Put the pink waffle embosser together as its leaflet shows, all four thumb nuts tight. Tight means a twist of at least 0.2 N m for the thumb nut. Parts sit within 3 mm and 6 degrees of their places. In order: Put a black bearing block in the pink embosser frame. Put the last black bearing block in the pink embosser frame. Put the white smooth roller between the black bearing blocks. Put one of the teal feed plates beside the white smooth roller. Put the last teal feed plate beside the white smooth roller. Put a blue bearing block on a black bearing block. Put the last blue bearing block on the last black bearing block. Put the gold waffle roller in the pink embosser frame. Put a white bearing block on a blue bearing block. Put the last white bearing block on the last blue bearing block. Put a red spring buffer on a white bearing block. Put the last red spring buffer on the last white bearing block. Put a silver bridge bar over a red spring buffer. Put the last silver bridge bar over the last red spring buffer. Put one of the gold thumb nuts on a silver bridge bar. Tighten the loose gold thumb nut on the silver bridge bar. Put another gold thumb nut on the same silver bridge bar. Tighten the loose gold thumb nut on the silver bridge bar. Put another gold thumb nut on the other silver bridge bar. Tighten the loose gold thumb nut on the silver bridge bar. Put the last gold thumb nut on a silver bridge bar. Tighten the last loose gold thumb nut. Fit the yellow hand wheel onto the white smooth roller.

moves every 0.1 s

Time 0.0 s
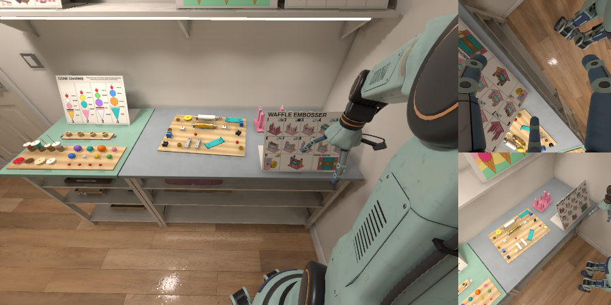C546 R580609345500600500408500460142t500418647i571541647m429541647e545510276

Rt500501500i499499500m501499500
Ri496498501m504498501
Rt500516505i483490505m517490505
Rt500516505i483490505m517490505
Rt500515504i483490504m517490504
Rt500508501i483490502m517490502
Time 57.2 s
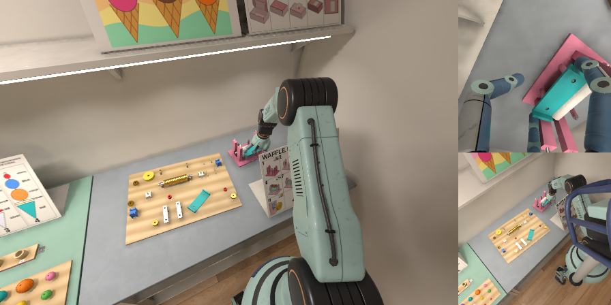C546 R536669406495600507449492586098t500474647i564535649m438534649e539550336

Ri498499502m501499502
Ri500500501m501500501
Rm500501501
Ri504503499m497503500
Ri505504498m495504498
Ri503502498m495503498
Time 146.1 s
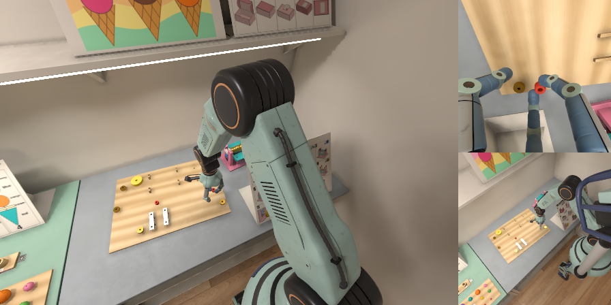C546 R479669353500600500533500594035t500455647i515507650m486506649e506535314

R500492500
hold
hold
hold
R503489509500497500500
R506477518500492500500
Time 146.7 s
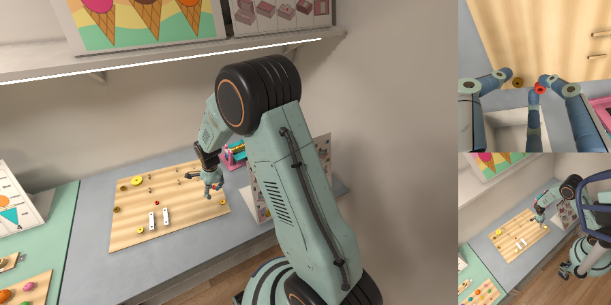C546 R480664355500600500530500596035t500455647i515507650m486506649e507533312

R508466527500488500500
R510462533500486500500
R513460539500484500500
R514464541500482500500
R515469546500480500500
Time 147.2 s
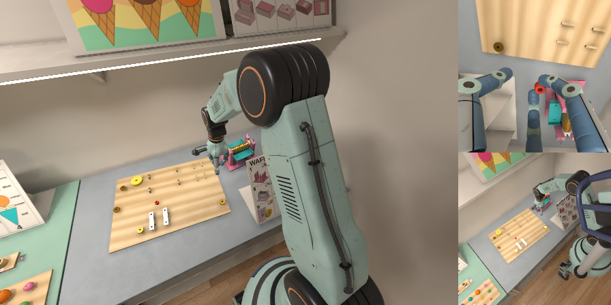C546 R486644375500600500500500600035t500455647i515507650m486506649e515529312

R516476550500478500500
R517486553500477500500
R517496553500477500500
R516506549500478499500
R514514541501481499500
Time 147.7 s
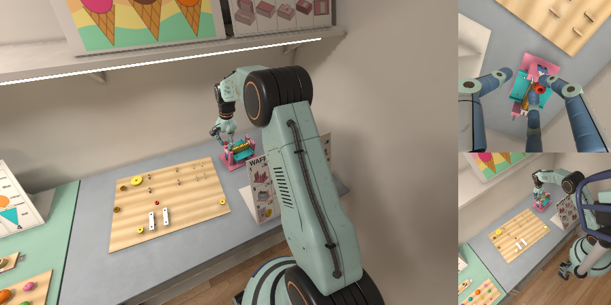C546 R496640402500600498459502591035t500455647i515507650m486506649e519541326

R509522526501488500500
R504526512501494500500
R501524504
R500518501
R500509500
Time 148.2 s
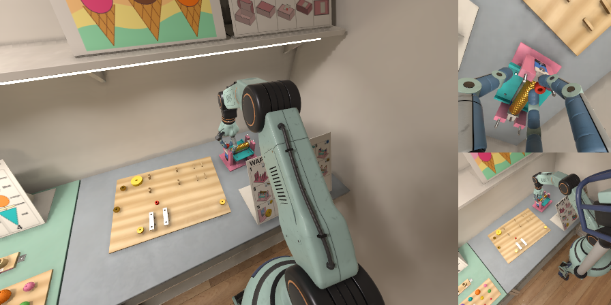C546 R498652408500600499451501587035t500455647i515507650m486506649e519551334

R500503500
hold
hold
R500504499500500501500
R500508499499501502500
R500509500
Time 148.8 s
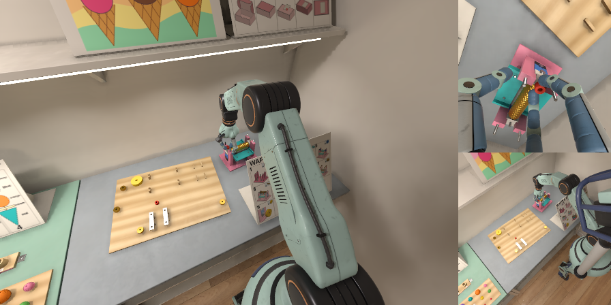C546 R498654407499600499452501588035t500455647i515507650m486506649e519552334

R500507500
hold
hold
hold
R500504500
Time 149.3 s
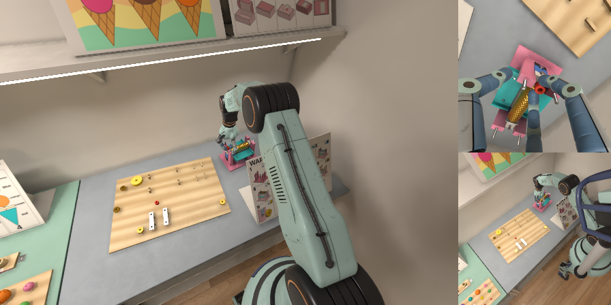C546 R498655407498600499452501588035t500455647i515507650m486506649e519553335

R499507500
R499506500
hold
R500500500
hold
Ri504503500m496503500
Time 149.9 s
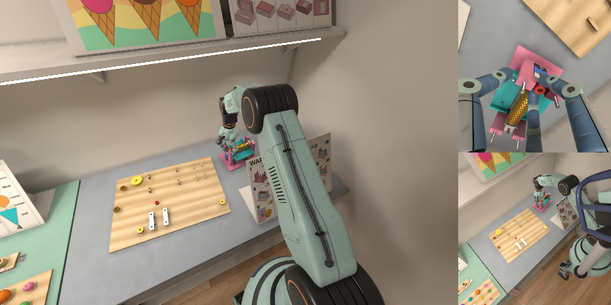C546 R497657407498600499452501588035t500455647i514507649m485506649e519554335

Rm496502500
Ri504502500m496502500
Ri504502500m496502500
Ri504502499m496503499
Ri504503499m497504499
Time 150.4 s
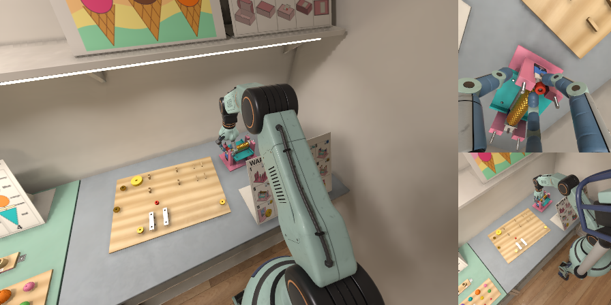C546 R497657407498600499452501588043t500455647i520511649m480509649e519554335

Ri504503499m497504499
Rm497504499
Ri502501499m498502499
Ri500500499m499501499
Ri500500499m500500499
Ri500500499
hold
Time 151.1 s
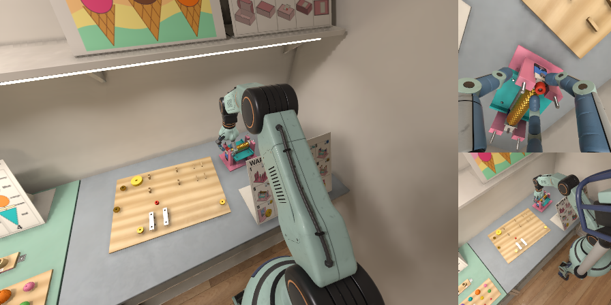C546 R497657407498600499452501588049t500455647i523513647m477513647e519554335

R500497500
R500485500
R499472499500499500500
R494462495500498500500
R485460489500496500500
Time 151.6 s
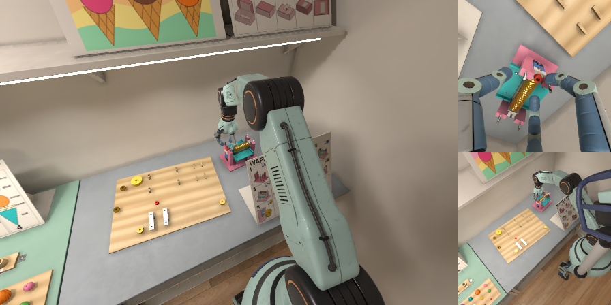C546 R496647406498600499451500587049t500455647i523513647m477513647e519548332

R471473478500491500500
R459491468500487500500
R452501463500485500500
R451505463500485500500
R452509463500485500500
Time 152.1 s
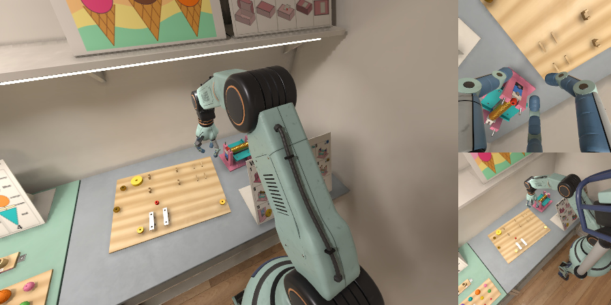C546 R472641388499600499430500572049t500455647i523513647m477513647e510540322

R454513464500486500500
R453515464500486500500
R453517464500486500500
R454519464500486500500
R454521464500486500500
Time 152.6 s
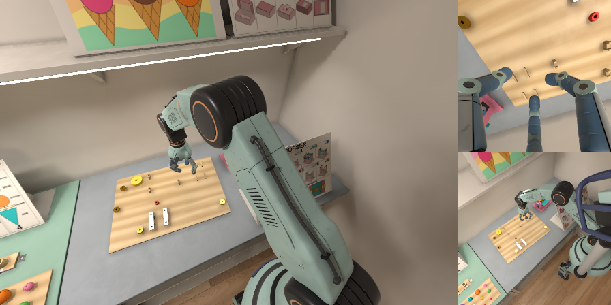C546 R449649371500600500415500553049t500455647i523513647m477513647e496542315

R455520464500486501500
R455520464500486501500
R455519465500486500500
R456521466500487500500
R463524471500489501500
